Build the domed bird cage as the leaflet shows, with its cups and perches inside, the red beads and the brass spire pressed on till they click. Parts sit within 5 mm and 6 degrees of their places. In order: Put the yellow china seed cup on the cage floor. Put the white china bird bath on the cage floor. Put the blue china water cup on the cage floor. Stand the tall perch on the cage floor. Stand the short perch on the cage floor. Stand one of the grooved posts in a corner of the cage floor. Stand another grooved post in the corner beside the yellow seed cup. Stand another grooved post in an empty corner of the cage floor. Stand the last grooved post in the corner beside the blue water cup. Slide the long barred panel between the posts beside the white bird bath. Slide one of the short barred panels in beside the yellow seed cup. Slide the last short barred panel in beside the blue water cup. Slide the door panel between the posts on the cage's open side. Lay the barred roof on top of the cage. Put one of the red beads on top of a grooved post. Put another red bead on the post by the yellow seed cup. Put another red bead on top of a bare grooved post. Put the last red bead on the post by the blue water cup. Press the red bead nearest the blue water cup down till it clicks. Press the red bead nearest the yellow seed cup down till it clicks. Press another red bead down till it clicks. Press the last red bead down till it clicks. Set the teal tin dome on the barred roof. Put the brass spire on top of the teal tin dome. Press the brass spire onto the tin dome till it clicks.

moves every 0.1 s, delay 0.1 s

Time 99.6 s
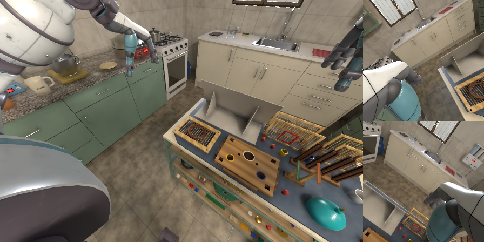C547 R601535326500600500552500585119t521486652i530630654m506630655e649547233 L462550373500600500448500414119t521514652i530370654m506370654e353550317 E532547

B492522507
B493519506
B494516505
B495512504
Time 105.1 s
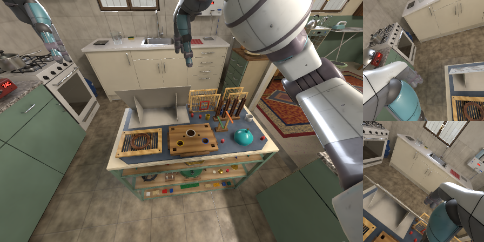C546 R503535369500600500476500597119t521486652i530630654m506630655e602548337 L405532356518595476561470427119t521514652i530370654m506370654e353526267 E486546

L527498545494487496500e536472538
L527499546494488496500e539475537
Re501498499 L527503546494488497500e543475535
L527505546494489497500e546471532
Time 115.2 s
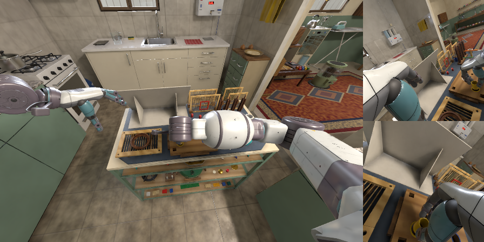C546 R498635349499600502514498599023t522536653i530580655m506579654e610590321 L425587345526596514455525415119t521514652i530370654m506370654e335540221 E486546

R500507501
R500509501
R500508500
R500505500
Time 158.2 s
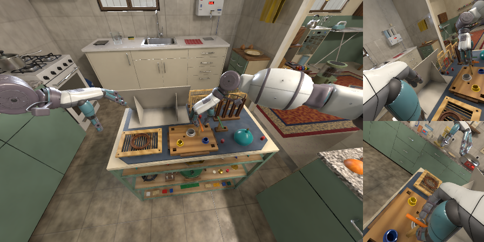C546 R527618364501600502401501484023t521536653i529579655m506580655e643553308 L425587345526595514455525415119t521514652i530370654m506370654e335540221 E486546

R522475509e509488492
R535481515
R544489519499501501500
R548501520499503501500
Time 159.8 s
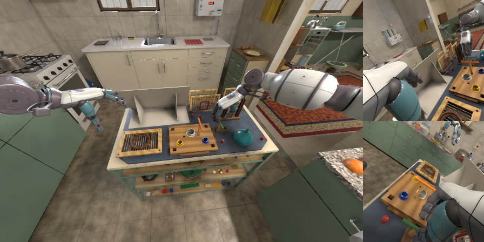C546 R561625379500600501401500487024t521536653i529580655m506580655e652552297 L425587345526595514455525415119t521514652i530370654m506370654e335540221 E486546

R500520501500499499500
R500512500
R500504499500500500500
hold
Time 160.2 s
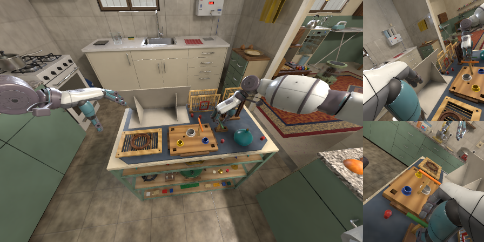C546 R561632379500600501401501487024t521536653i529580655m506580655e651555298 L425587345526596514455525415119t521514652i530370654m506370654e335540221 E486546

hold
Rt500502500i500498500m500498500
Rt500505500i500495500m500495500
Rm500495500
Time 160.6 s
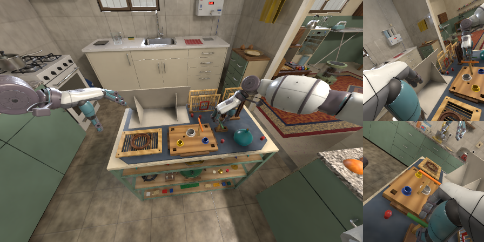C546 R561632379500600501401500487022t521537653i529579655m506579655e651555298 L425587345526595514455525415119t521514652i530370654m506370654e335540221 E486546

Rt500504500i500495500m500495500
Rt500504500i500495500m500495500
Rt500504500i500495500m500495500
Rt500504500i500494500m500495500
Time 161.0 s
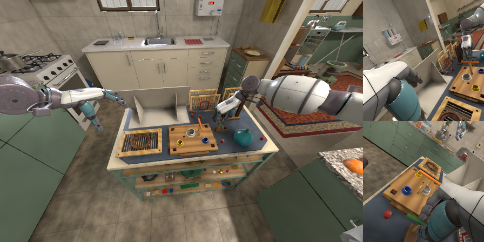C546 R561632379500600501401500487009t521542653i529572655m506572655e651555298 L425587345526595514455525415119t521514652i530370654m506370654e335540221 E486546

Rt500499500i500496500m500494500
Rt500504499i500498499m500499499
Rt501510497i500496498m500499498
Rt502516495i500493497m500498498
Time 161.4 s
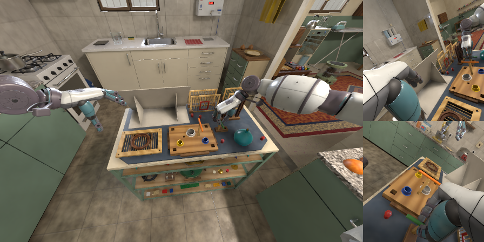C546 R561632379500600501401500487007t521542654i529569655m506569655e651555298 L425587345526595514455525415119t521514652i530370654m506370654e335540221 E486546

Ri500492497
R500499500t501514496i500491497m500495498
R500492500
R500485500e501491501
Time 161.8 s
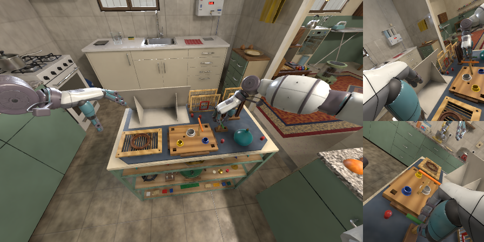C546 R561632379500600501401500487005t522545653i530570655m506570654e651555298 L425587345526595514455525415119t521514652i530370654m506370654e335540221 E486546

R500482500e502492499
R500484500e501494500
R500491501e501498499
hold
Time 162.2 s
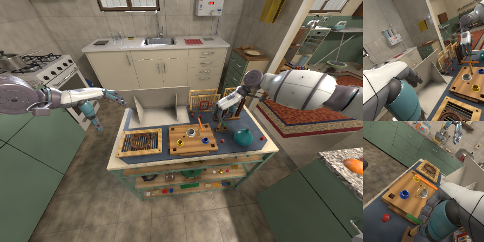C546 R561624379500600501401500487005t522545653i530570655m506570654e652552298 L425587345526595514455525415119t521514652i530370654m506370654e335540221 E486546

hold
R500500500
R499498499
R496490498
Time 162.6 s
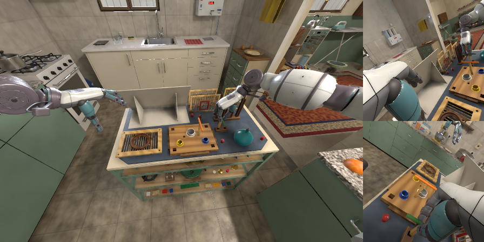C546 R561624379500600501401500487005t522545653i530570655m506570654e652552298 L425587345526595514455525415119t521514652i530370654m506370654e335540221 E486546

R491480497
R481469495
R473463493
R467461492e492489512
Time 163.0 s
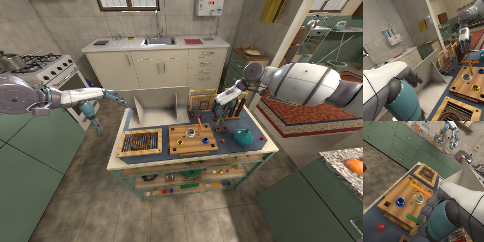C546 R555614377500600501401500487005t522545653i530570655m506570654e652550298 L425587345526596514455525415119t521514652i530370654m506370654e334540221 E486546

R463463492499500499500
R459466493
R456472494
R453481494e478496524
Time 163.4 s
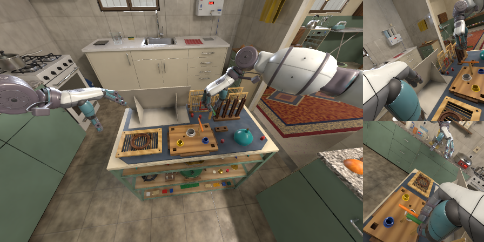C546 R539599374501600500401501487005t522545653i530570655m506570654e647546305 L425587345526595514455525415119t521514652i530370654m506370654e335540221 E486546

R450490493e476496525
R452505489500500500500e476501523
R457520485e480508518
R465532483500500500500e484512513
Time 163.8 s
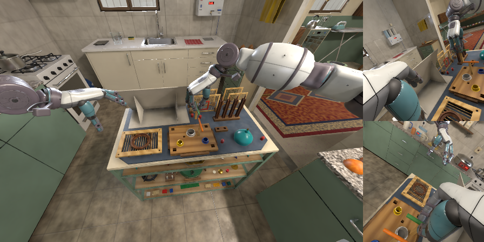C546 R518598370502600500401502487005t522545653i530570655m506570654e637546315 L425587345526596514455525415119t521514652i530370654m506370654e335540221 E486546

R472540482e488515509
R478543483e490517506
R482542486e492517504
R490534492
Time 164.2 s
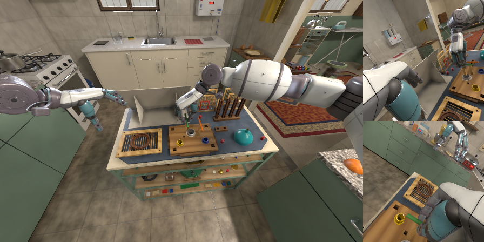C546 R506614362502600500401502487005t522545653i530570655m506570654e631551320 L425587345526596514455525415119t521514652i530370654m506370654e335540221 E486546

R496525496
R500513499
hold
hold
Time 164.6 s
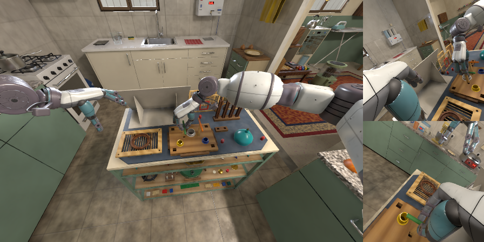C546 R504623361502600500401502487005t522545653i530570655m506570654e629556320 L425587345526596514455525415119t521514652i530370654m506370654e335540221 E486546

hold
R500503500
R500507500
R500509500
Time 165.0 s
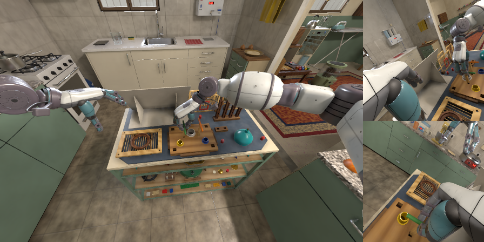C546 R504624361502600500401502487005t522545653i530570655m506570654e629556320 L425587345526595514455525415119t521514652i530370654m506370654e335540221 E486546

R500508501
R500505500
hold
hold
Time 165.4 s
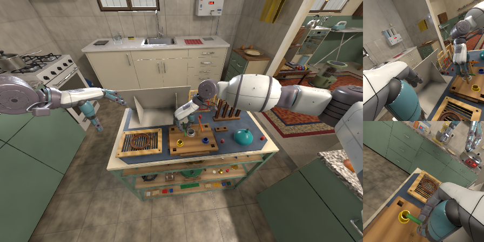C546 R504627361502600500401502487005t522545653i530570655m506570654e629558320 L425587345526595514455525415119t521514652i530370654m506370654e335540221 E486546

hold
R501507500
R501513500501500501500
R501511500
Ri499490496
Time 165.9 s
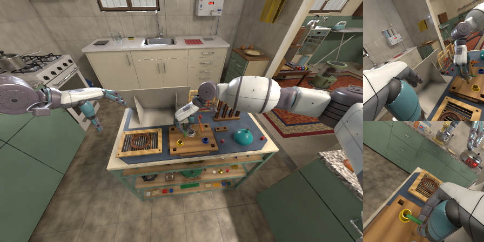C546 R504630361501600500401501487005t522545653i530570655m506570654e629559320 L425587345526595514455525415119t521514652i530370654m506370654e335540221 E486546

hold
hold
Rt500507498i500495498m500498499
Rt501500500i501500500m500501500
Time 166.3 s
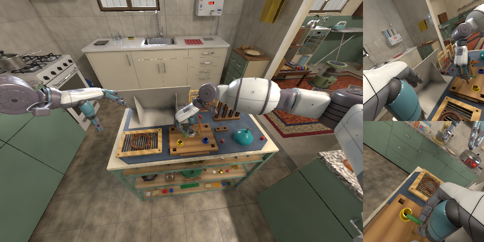C546 R504630361501600501401501487005t521544653i529569654m505570654e630560319 L425587345526595514455525415119t521514652i530370654m506370654e335540221 E486546

Rt500499500i500501500
Ri500501500
Rt500499500i500501500m500501500
Ri500501500
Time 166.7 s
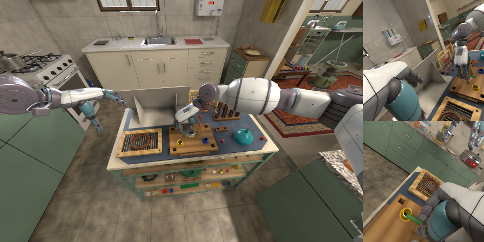C546 R504630361501600501401501487008t521543653i530571655m505571655e630560319 L425587345526595514455525415119t521514652i530370654m506370654e335540221 E486546

Rt500495500i500505500m500505500
Rt500493500i500508500m500507500
Rt500495500i500506500
Rt500498500
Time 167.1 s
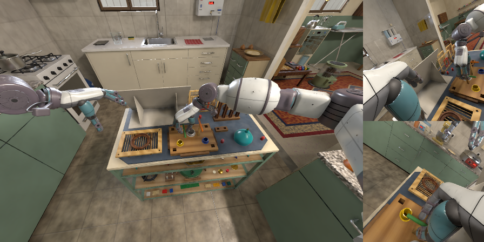C546 R504630361501600501401501487020t521537653i530577655m505577655e630560319 L425587345526595514455525415119t521514652i530370654m506370654e335540221 E486546

hold
hold
hold
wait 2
R500489500t500498500i500503500m500503500e500493501
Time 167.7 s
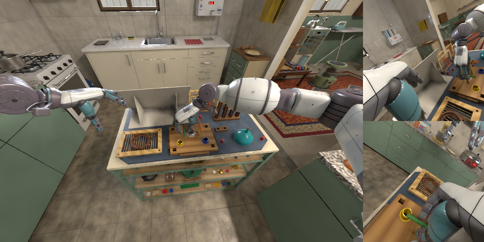C546 R504630361501600501401501487022t521536653i530579655m505579655e630560319 L425587345526595514455525415119t521514652i530370654m506370654e335540221 E486546

R501477501t500494500i500506500m500506500e502488501
R507464504499503501500t500495500e509484496
R515459505497507502500e516484490
R526457510495511504500e522484483
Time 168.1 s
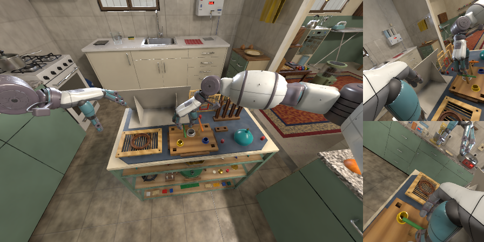C546 R506619362500600500400500490032t521531653i530584655m505584655e631555319 L425587345526595514455525415119t521514652i530370654m506370654e335540221 E486546

R536464513494513505500e528487476
R543470516494515505500
R546477517493516505500
R547481518493516505500
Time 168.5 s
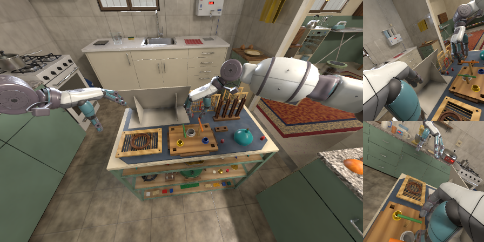C546 R522604367492599492401493511033t521531653i530585655m505585655e643549309 L425587345526595514455525415119t521514652i530370654m506370654e335540221 E486546

R547484518493516505500
R546486517493516505500e522491472
R545487517494516505500e519490474
R544488518494516505500
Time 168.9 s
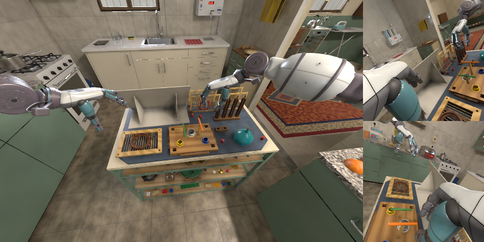C546 R542597374481597485407488535033t521531653i530585655m505585655e653546296 L425587345526595514455525415119t521514652i530370654m506370654e335540221 E486546

R544489518493516505500
R544490519493516505500
R543491520494517505500
R542493520494517504500
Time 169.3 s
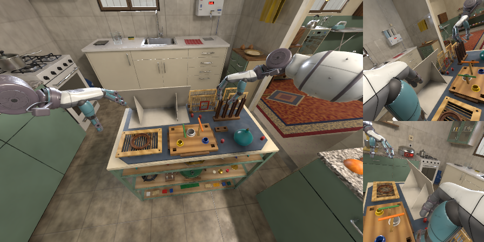C546 R560592382469593481420485558033t521531653i530585655m505585655e660544286 L425587345526595514455525415119t521514652i530370654m506370654e335540221 E486546

R543494521494516504500
R543494522494516505500
R543496523494516505500
R543499523494516505500e504497492
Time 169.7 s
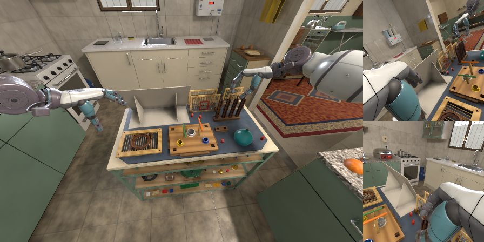C546 R578589392458589481438487577033t521531653i530585655m505585655e663543280 L425587345526595514455525415119t521514652i530370654m506370654e335540221 E486546

R544502523494516505500e503496494
R546505523494516505500
R546509522494516504500
R545518520494516504500
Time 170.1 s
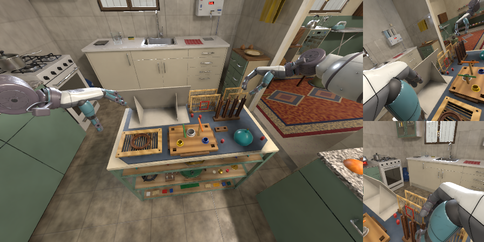C546 R598590402447583484459491591033t521531653i530585655m505585655e664543278 L425587345526595514455525415119t521514652i530370654m506370654e335540221 E486546

R540525519494516504500
R527537515494515504500
R511546509495513504500
R496549504497509502500
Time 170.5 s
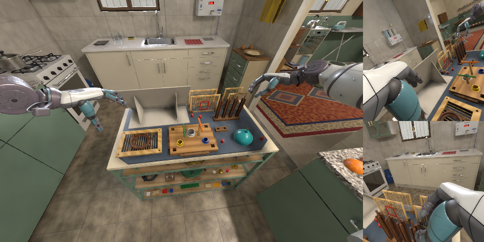C546 R612602409438578489480498598033t521531653i530585655m505585655e664545278 L425587345526595514455525415119t521514652i530370654m506370654e334540221 E486546

R486545500499505500500e497506506
R483534499
R486522498
R492512498
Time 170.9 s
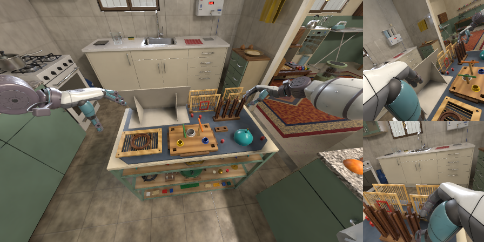C546 R607619410437577492487499599033t521531653i530585655m505585655e663548280 L425587345526595514455525415119t521514652i530370654m506370654e335540221 E486546

R498504499
R500500500
hold
R499501500
R494509500
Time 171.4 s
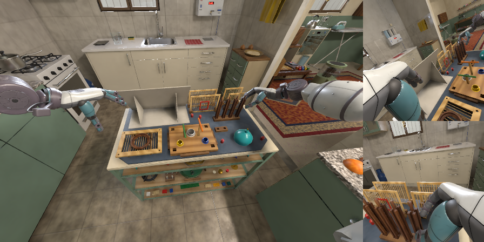C546 R606621410437577492487499599033t521531653i530585655m505585655e663549281 L425587345526595514455525415119t521514652i530370654m506370654e335540221 E486546

R490517499
R489520498
R490517499
R493510500
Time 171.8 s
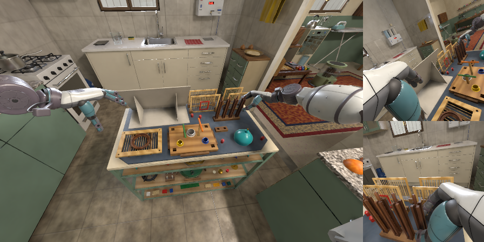C546 R602628409437577492487499599033t521531653i530585655m505585655e662551282 L425587345526595514455525415119t521514652i530370654m506370654e335540221 E486546

R497504499
hold
hold
Rt500503500i500498500m500498500
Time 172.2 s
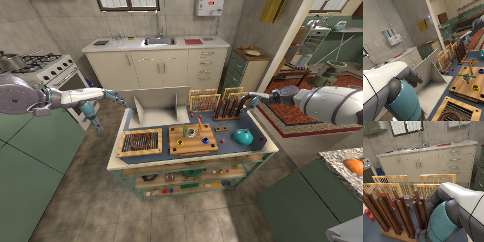C546 R601630409437577492487499599033t521531653i530585655m505585655e661552283 L425587345526595514455525415119t521514652i530370654m506370654e335540221 E486546

Rt500506500i500494500m500494500
Rt500506500
Rt500505500i500494500m500494500
Rt500504500i500494500m500494500
Rt500504500i500494500m500494500
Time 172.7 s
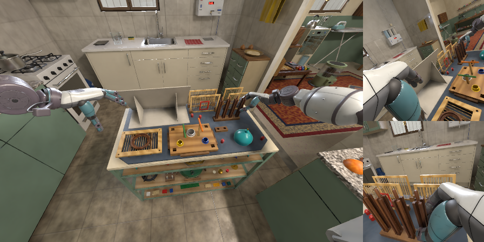C546 R601630409437577492487499599021t521537653i530579655m505579655e661552283 L425587345526595514455525415119t521514652i530370654m506370654e335540221 E486546

Rt500501500i500498500m500499500
Rt501507498i500497499m501499499
Rt501513496i500493497m501497498
Rt501516495i500490496m500495497
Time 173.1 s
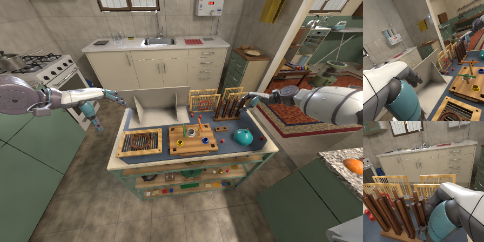C546 R601630409437577492487499599017t521538654i530576655m506576655e661552283 L425587345526595514455525415119t521514652i530370654m506370654e335540221 E486546

R500498500
R500492500t501515496i499489497m500494498
R500485500
R500482500
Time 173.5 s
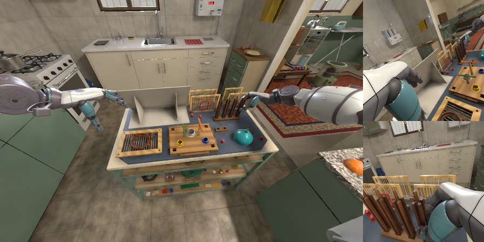C546 R601628409437577492487499599015t521540653i530575655m505575654e661552282 L425587345526595514455525415119t521514652i530370654m506370654e335540221 E486546

R500484500
R500491500
hold
hold
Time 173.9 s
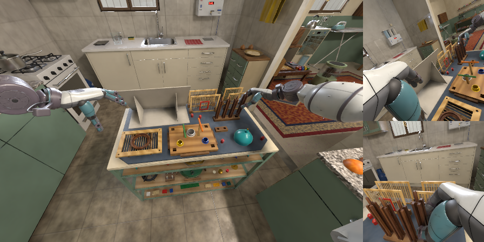C546 R601622409437577492487499599015t521540653i529575655m506575655e662550281 L425587345526595514455525415119t521514652i530370654m506370654e335540221 E486546

hold
hold
R500489500
R500476500
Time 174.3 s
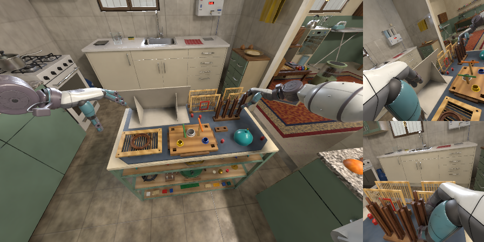C546 R601622409437577492487499599015t521540653i529575655m506575655e662550281 L425587345526595514455525415119t521514652i530370654m506370654e335540221 E486546

R499462499
R498454499
R496448499
R495447498
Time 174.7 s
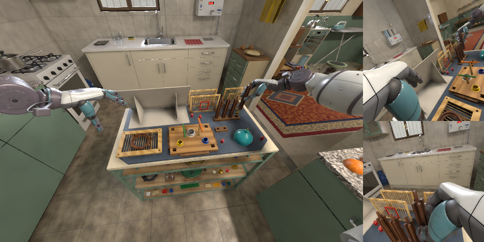C546 R600605409437577493487499599015t521540653i529575655m506575655e664546278 L425587345526595514455525415119t521514652i530370654m506370654e335540221 E486546

R492447497
R490449495
R486451493500500501500
R480455491e503490497
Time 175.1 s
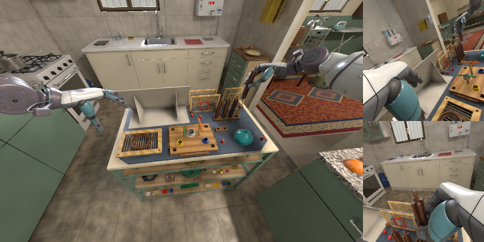C546 R596582407437577493487499599015t521540653i529575655m506575655e666542276 L425587345526595514455525415119t521514652i530370654m506370654e335540221 E486546

R469466488
R457476485
R451491484
R451503485
